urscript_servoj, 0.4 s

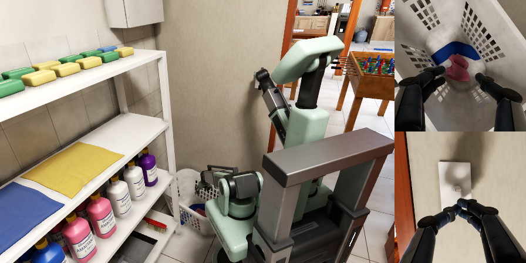R joints 0 127 92 -37 -61 -61, 654 -303 1195, 80 -53 -27, 55 84 0, 0, tips 0 -6 144, 12 2 146, -12 2 146. L joints -7 55 239 0 -33 90, 678 94 347, 38 -4 -93, -12 -99 0, 55, tips 0 37 146, 12 -35 147, -12 -35 146. Torso joints 440. Camera -612 601 1643, 82 -30 -49, -36 -93 -3
servoj([0.0080, 2.2236, 0.092, -0.6382, -1.0702, -1.0566]) # right
rq_move(255) # right
set_thumb([0.000, -0.006, 0.144]) # right
set_index([0.012, 0.002, 0.146]) # right
set_middle([-0.012, 0.002, 0.146]) # right
servoj([-0.1200, 0.9622, 0.239, -0.0010, -0.5731, 1.5726]) # left
rq_move(144) # left
set_thumb([0.000, 0.037, 0.146]) # left
set_index([0.012, -0.035, 0.147]) # left
set_middle([-0.012, -0.035, 0.146]) # left
set_torso([0.440])

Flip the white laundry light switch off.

servoj([0.0335, 2.1433, 0.075, -0.6879, -0.9330, -0.9944]) # right
set_thumb([0.000, -0.005, 0.144]) # right
servoj([-0.1195, 1.0251, 0.192, -0.0006, -0.6365, 1.5718]) # left
rq_move(143) # left
set_index([0.012, -0.036, 0.147]) # left
set_middle([-0.012, -0.035, 0.147]) # left
